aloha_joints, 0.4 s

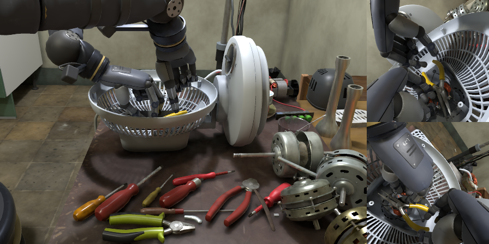R joints 85 4 -90 45 101 -63 -56, 670 18 101, 19 -21 -96, 3 98 -21, 10, tips 15 29 125, 16 64 126, 7 43 75, -10 40 66, -21 39 60. L joints 75 25 -100 100 -164 76 -84, 609 58 49, 32 3 -95, -95 -6 -32, 5, tips 14 -37 122, 24 -57 124, 6 -59 124, -10 -41 61, -21 -41 55. Torso joints 351. Camera 666 -646 396, 3 89 -45, 100 -2 2
[1.310, 0.444, -1.749, 1.741, -2.863, 1.320, -1.460, 0.06, 0.014, -0.037, 0.122, 0.024, -0.057, 0.124, 0.006, -0.059, 0.124, -0.010, -0.041, 0.061, -0.021, -0.041, 0.055, 1.485, 0.074, -1.573, 0.781, 1.759, -1.095, -0.985, 0.10, 0.015, 0.029, 0.125, 0.016, 0.064, 0.126, 0.007, 0.043, 0.075, -0.010, 0.040, 0.066, -0.021, 0.039, 0.060, 0.351]

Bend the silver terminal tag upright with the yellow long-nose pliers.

[1.299, 0.441, -1.755, 1.724, -2.864, 1.308, -1.457, 0.03, 0.015, -0.038, 0.122, 0.024, -0.057, 0.124, 0.006, -0.056, 0.124, -0.010, -0.041, 0.061, -0.021, -0.040, 0.055, 1.470, 0.063, -1.569, 0.754, 1.757, -1.091, -1.005, 0.10, 0.015, 0.029, 0.125, 0.015, 0.065, 0.126, 0.007, 0.043, 0.075, -0.010, 0.040, 0.066, -0.021, 0.039, 0.060, 0.350]
